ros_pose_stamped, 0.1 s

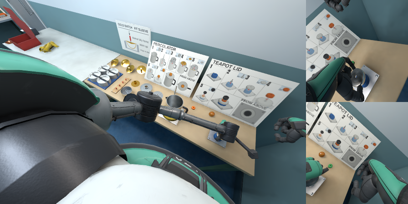R 452 -332 998, 1 1 -100, 100 0 1, 6, tips 17 31 106, 18 63 108, 7 43 74, -10 40 66, -21 39 59. L 417 -203 851, 0 0 -100, -90 43 -1, 33, tips 15 -14 111, 15 -80 111, 6 -45 63, -10 -42 56, -22 -41 51. Base. Head 31 54. Camera 70 37 1433, 49 30 -82, 51 -86 -1
right_pose: {position: {x: 0.4522, y: -0.3321, z: 0.9982}, orientation: {x: 0.706, y: 0.709, z: 0.006, w: 0.001}}
right_gripper: {position: 0.0065}
right_thumb: {thumb_x: 0.0175, thumb_y: 0.0315, thumb_z: 0.1062}
right_index: {index_x: 0.0178, index_y: 0.0628, index_z: 0.1080}
right_middle: {middle_x: 0.0066, middle_y: 0.0431, middle_z: 0.0743}
right_ring: {ring_x: -0.0097, ring_y: 0.0399, ring_z: 0.0661}
right_little: {little_x: -0.0210, little_y: 0.0391, little_z: 0.0594}
left_pose: {position: {x: 0.4170, y: -0.2025, z: 0.8505}, orientation: {x: -0.532, y: 0.846, z: -0.003, w: 0.001}}
left_gripper: {position: 0.0334}
left_thumb: {thumb_x: 0.0151, thumb_y: -0.0138, thumb_z: 0.1106}
left_index: {index_x: 0.0153, index_y: -0.0795, index_z: 0.1106}
left_middle: {middle_x: 0.0064, middle_y: -0.0450, middle_z: 0.0628}
left_ring: {ring_x: -0.0104, ring_y: -0.0421, ring_z: 0.0561}
left_little: {little_x: -0.0217, little_y: -0.0413, little_z: 0.0510}
base: {forward: 0.0000, left: 0.0000, turn_left: 0.000}
head: {pan: 0.538, tilt: 0.947}

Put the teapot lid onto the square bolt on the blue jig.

right_pose: {position: {x: 0.4522, y: -0.3319, z: 0.9984}, orientation: {x: 0.706, y: 0.709, z: 0.006, w: 0.001}}
right_gripper: {position: 0.0063}
right_thumb: {thumb_x: 0.0175, thumb_y: 0.0310, thumb_z: 0.1062}
right_index: {index_x: 0.0179, index_y: 0.0631, index_z: 0.1079}
right_middle: {middle_x: 0.0066, middle_y: 0.0432, middle_z: 0.0745}
right_ring: {ring_x: -0.0097, ring_y: 0.0398, ring_z: 0.0654}
right_little: {little_x: -0.0208, little_y: 0.0390, little_z: 0.0595}
left_pose: {position: {x: 0.4170, y: -0.2004, z: 0.8472}, orientation: {x: -0.533, y: 0.846, z: -0.003, w: 0.001}}
left_gripper: {position: 0.0184}
left_thumb: {thumb_x: 0.0155, thumb_y: -0.0187, thumb_z: 0.1104}
left_index: {index_x: 0.0155, index_y: -0.0738, index_z: 0.1098}
left_middle: {middle_x: 0.0064, middle_y: -0.0450, middle_z: 0.0627}
left_ring: {ring_x: -0.0106, ring_y: -0.0424, ring_z: 0.0557}
left_little: {little_x: -0.0210, little_y: -0.0404, little_z: 0.0518}
